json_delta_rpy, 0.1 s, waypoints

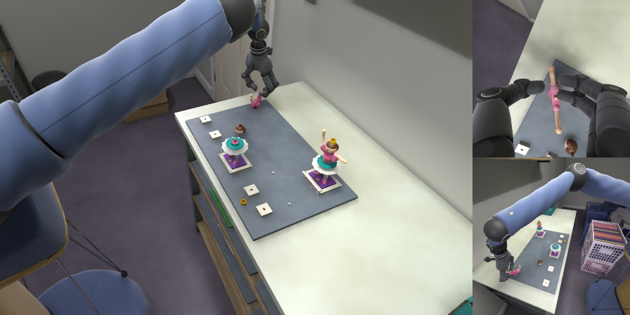R 970 127 69, 13 4 -99, 25 -97 -1, 21, tips 0 -22 159, 15 20 160, -15 21 161. Camera 252 -729 764, 42 59 -69, 82 -57 1

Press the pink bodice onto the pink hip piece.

{"arm": {"position": {"x": -0.9, "y": -0.1, "z": -0.5}, "rotation": {"roll": 0.0, "pitch": 0.1, "yaw": 0.0}, "grip": 0.16, "thumb": {"thumb_x": 0.0, "thumb_y": -3.9, "thumb_z": 0.0}, "index": {"index_x": 0.0, "index_y": 4.6, "index_z": 0.5}, "middle": {"middle_x": 0.0, "middle_y": 3.4, "middle_z": -0.3}}}
